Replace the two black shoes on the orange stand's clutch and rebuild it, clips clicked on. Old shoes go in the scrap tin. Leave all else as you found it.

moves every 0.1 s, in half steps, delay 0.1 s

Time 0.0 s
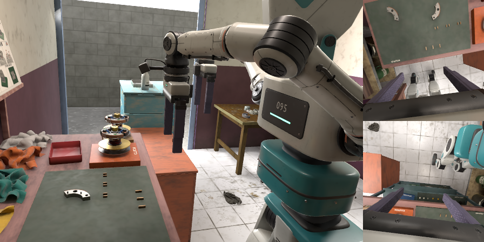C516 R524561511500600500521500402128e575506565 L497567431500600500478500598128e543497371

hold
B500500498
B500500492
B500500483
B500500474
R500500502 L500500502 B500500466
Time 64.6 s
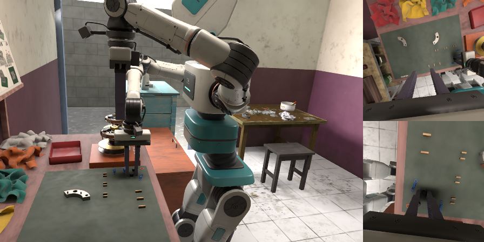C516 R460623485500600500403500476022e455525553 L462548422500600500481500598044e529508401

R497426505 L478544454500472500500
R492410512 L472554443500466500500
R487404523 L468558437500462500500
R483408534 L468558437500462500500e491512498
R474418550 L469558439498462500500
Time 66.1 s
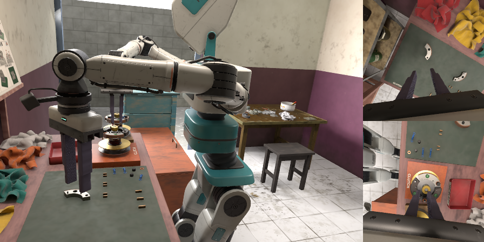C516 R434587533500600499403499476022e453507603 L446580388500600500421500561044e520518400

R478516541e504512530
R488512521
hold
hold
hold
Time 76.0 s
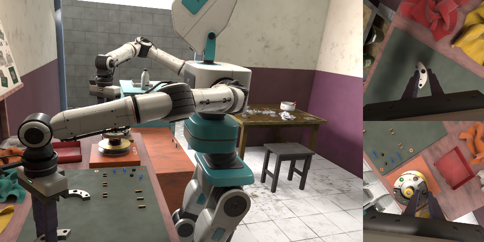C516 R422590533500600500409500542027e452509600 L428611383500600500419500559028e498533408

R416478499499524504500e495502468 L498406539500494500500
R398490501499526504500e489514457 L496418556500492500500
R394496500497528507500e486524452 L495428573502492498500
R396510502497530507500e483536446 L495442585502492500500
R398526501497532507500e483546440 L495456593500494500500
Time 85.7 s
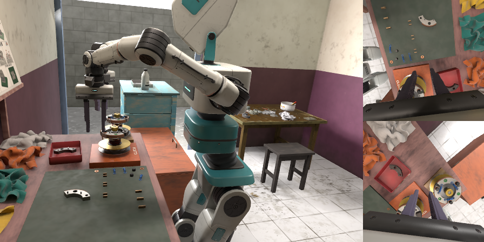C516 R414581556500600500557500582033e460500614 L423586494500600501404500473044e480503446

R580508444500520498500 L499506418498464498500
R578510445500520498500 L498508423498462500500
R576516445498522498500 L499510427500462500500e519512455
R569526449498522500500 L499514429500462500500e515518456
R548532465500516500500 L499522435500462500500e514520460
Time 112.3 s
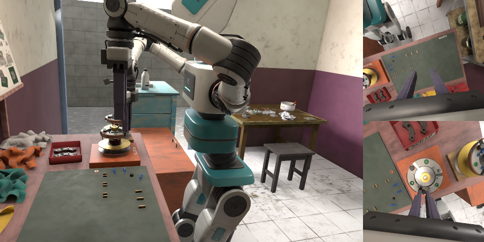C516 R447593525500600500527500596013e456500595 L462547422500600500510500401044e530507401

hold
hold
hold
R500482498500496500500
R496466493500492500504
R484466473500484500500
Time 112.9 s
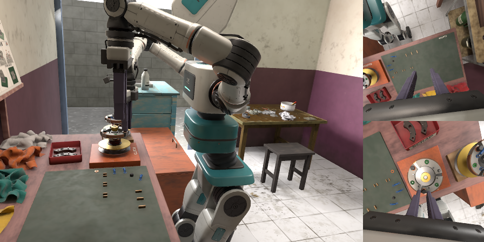C516 R447591524500600500525500597020e456500595 L462547422500600500510500401044e530506401

R472476453500474500500
R462488436500468500500
R458494427500466500500
R458500425500464500500
R458508427498464500500
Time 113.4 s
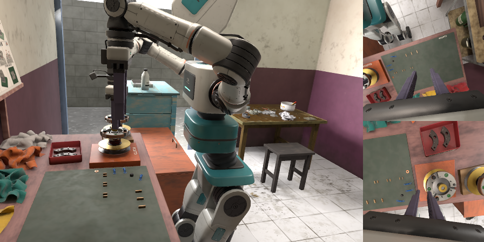C516 R438586509501600501499500600024e454503583 L462547422500600500510500401044e530506401

R462520436498466502500
R468532447498466502500
R474544456498466502500
R478552466498464502500
R482560473498464500500
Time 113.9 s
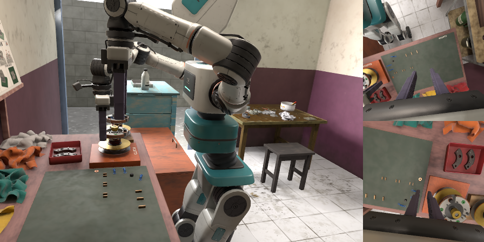C516 R430594494500600500466500594024e452515566 L462547422500600500510500401044e530506401

R485568479500466500500
R490576484500466502500
R493578487498466502500
R494574493498470500500
R497566496500474500500
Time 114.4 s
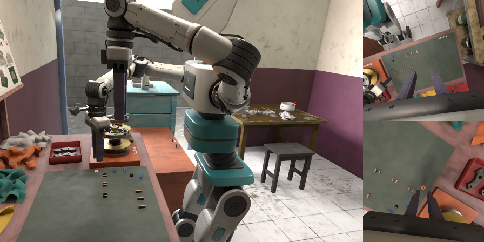C516 R427614489500600500437500578024e452528558 L462547422500600500510500401044e530506401

R500552500500484502500
R500536500
R500518500498500500500
R500506500
hold
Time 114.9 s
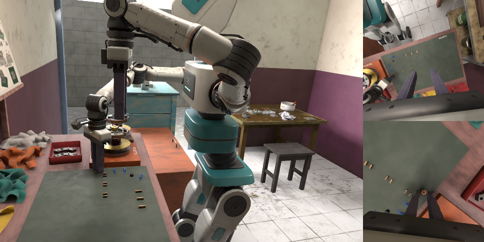C516 R427624489500600500430500571024e452536557 L462547422500600500510500401044e530506401

hold
R500502500500500500476
hold
hold
hold
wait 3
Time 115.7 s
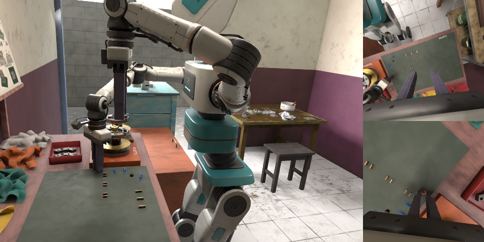C516 R427624489500600500430500571015e451536557 L462547422500600500510500401044e530506401

hold
R500490500500498500500
R500466500500494500500
R498438502500486500500
R502416508500474500500e501446514
R501408516502466500500
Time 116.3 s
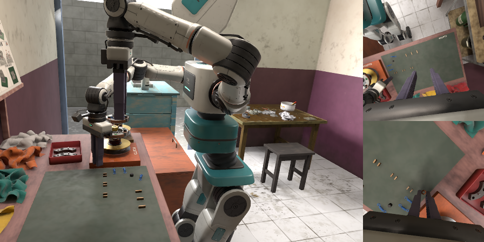C516 R427615490500600500424500565015e451532558 L462547422500600500510500401044e530506401

R503410522502464498500
R503420532500464498500
R503430542500464500500
R503442553502464500500
R505454562502462498500
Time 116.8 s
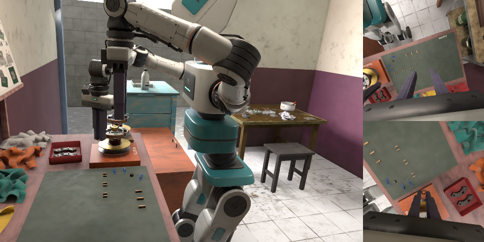C516 R427592498499600500407499536015e451518568 L462547422500600500510500401044e530507401

R506468576502462498500
R507480591500464500500
R507492599500464500500
R508498605502464498500
R507506603502466498500
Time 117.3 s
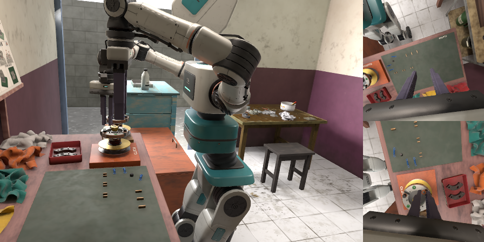C516 R429586522499600499400499501015e449513591 L462547422500600500510500401044e530507401

R506512597502466500500e515506589
R506520574502472500500e514508565
R503526542502482500500
R501524516502490498500
R501512504
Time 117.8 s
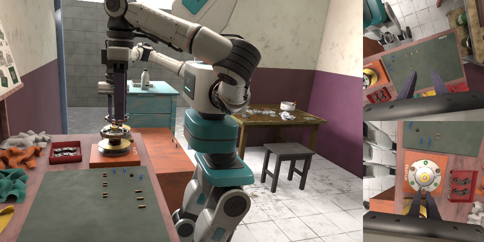C516 R430591541500600500403500476015e452515612 L462547422500600500510500401044e530507401

hold
hold
hold
R498504498
R497510496
R500514498
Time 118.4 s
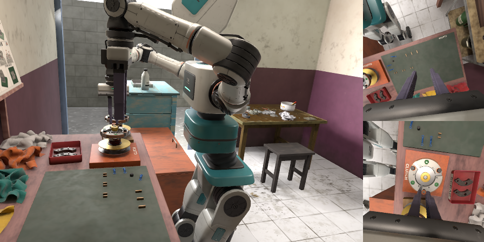C516 R430592541500600500403500475015e452516612 L462547422500600500510500401044e530507401

R500514500
R500512500
R500508500500500500510
R502502500500500500507
hold
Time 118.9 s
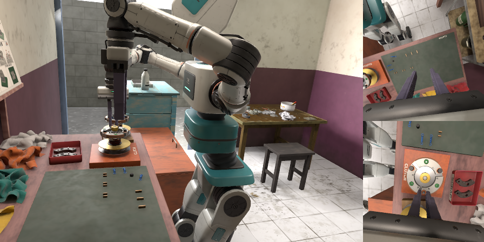C516 R430595541500600500403500475015e451518612 L462547422500600500510500401044e530507401

hold
hold
hold
hold
hold
R500480500
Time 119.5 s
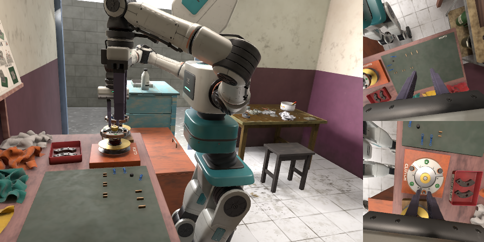C516 R430595541500600500403500475022e452518612 L462547422500600500510500401044e530507401

R501462496
R515462472500500500503
R527472445
R539482424
R545490415e492480424
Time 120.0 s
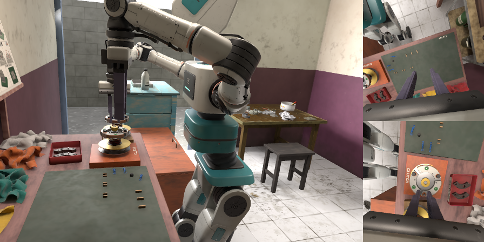C516 R433587535500600500403500475022e451514607 L462547422500600500510500401044e530507401

R548496410
R548498408
R548502408
R548510410
R547522412
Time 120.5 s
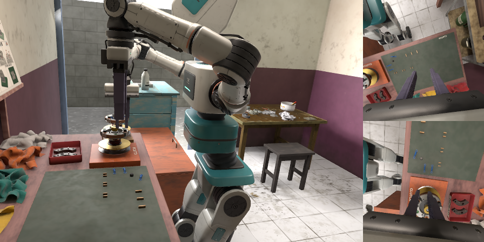C516 R446586510500600501403500475025e450511585 L462547422500600500510500401044e530506401

R544536417
R538556429
R532572438
R523586454e507538447
R516592470
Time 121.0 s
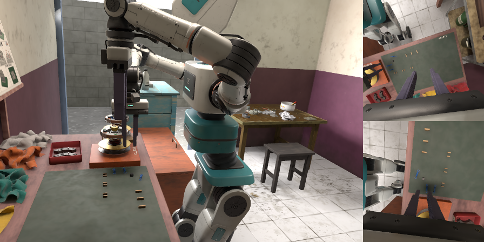C516 R457598489500600501403501475025e452518563 L462547422500600500510500401044e530506401

R508588482
R504578491
R502560498
R500540500
R500518500
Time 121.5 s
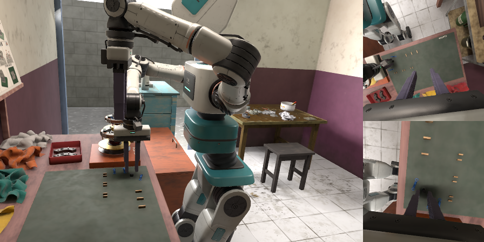C516 R460620485500600500403501475025e453529555 L462547422500600500510500401044e530507401

hold
hold
hold
R500500500500500500475
hold
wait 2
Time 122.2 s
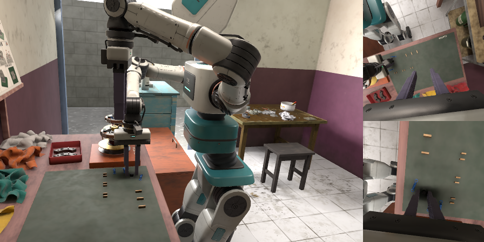C516 R460623485500600500403500475025e453530555 L462547422500600500510500401044e530507401

hold
hold
R500488500
R498466500
R497438505
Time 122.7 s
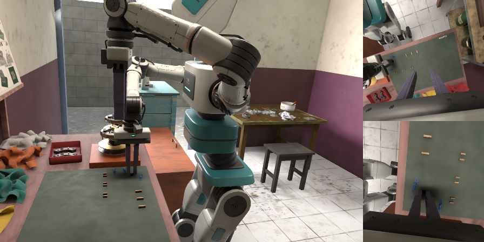C516 R460621484500600500403500475013e453530555 L462547422500600500510500401044e530507401

R496414509
R490402521
R482402532
R475414548
R468428562
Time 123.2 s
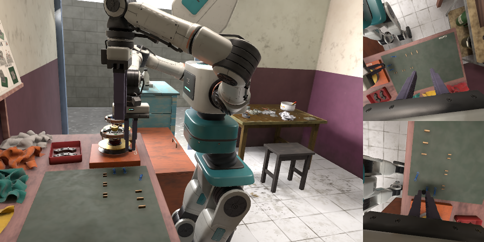C516 R457597490500600500403500475013e452518563 L462547422500600500510500401044e530507401

R461444576
R455462585
R452480590e496486587
R450492594
R450498594
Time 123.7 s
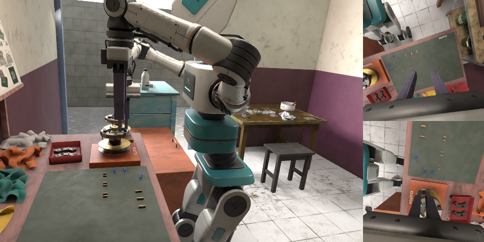C516 R445586512500600499403500475013e450511585 L462547422500600500510500401044e530507401

R450502594
R452506592
R453510588
R464516571
R479524543
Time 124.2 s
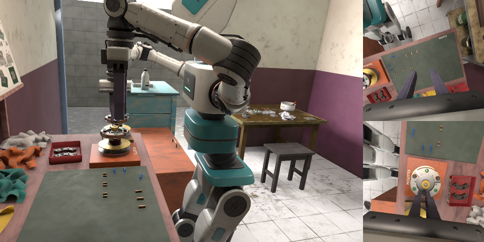C516 R432587537500600499403500475013e452514608 L462547422500600500510500401044e530507401

R490522519
hold
R498502500
hold
hold
R500506498
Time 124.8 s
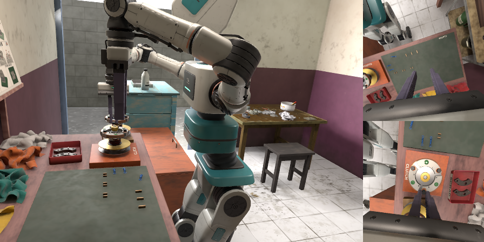C516 R430590541500600500403500475013e452517612 L462547422500600500510500401044e530507401

R500512498
R500516500
R500520500e500500498
R500520500e500500500
R502524500
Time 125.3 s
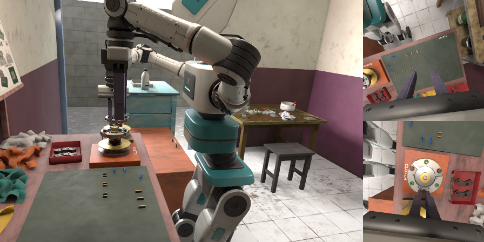C516 R430593541500600500403500475013e452517612 L462547422500600500510500401044e530507401

hold
hold
R502514500
R502506500
R502502500
R502500500500500500510
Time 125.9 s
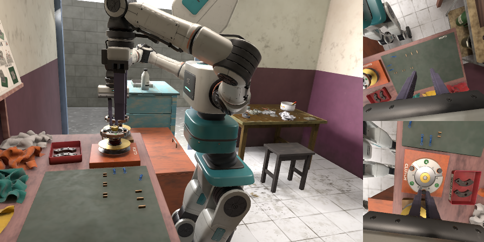C516 R430594541500600500403500475013e452517612 L462547422500600500510500401044e530507401

R500500500500500500507
hold
hold
hold
hold
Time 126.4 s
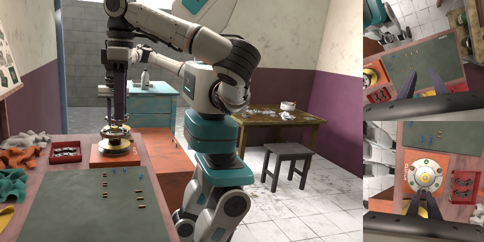C516 R430594541500600500403500475020e452517612 L462547422500600500510500401044e530507401

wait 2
R502482498500498500500
R506466491500494500534
R520466469500484500500
R534478448500472500500
R545488431500466500500
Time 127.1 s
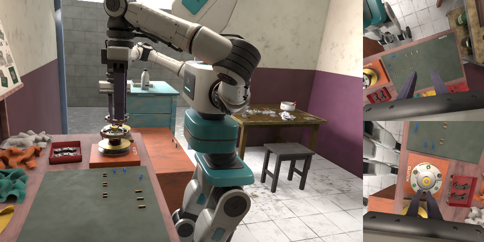C516 R433588536500600500406500467020e452515610 L462547422500600500510500401044e530507401

R549492424500464500500
R552496419500464500500
R554498417500466500500e496490421
R556500415500466500500
R554502417500464500500
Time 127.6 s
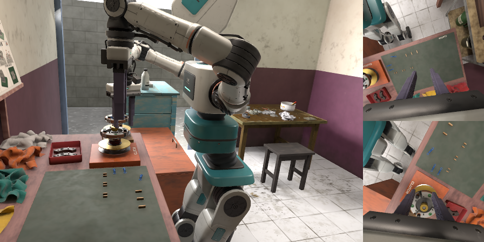C516 R447586515500600501422500438054e450513592 L462547422500600500510500401044e530507401

R551508422498464498500
R546514427498466498500
R543524434498466500500
R541532440500464500500
R534538448500464500500
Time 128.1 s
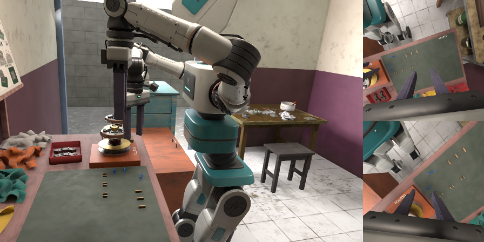C516 R460590495500600501447500415054e451515570 L462547422500600500510500401044e530507401

R529546455498464500500
R524554460498464500500
R522562467498466500500
R517572474498466500500
R512578481500466500500
